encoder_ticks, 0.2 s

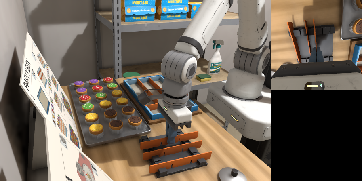R joints -29 30 105 0 45 26, 513 252 823, 0 0 -100, 5 -100 0, 1. Torso joints 381. Base. Camera 760 723 1250, -25 -85 -46, -96 27 2
1717,2384,3246,2048,2564,2347,1,381,0,0,2048

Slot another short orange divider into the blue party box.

1730,2349,3256,2048,2589,2334,0,381,0,0,2048
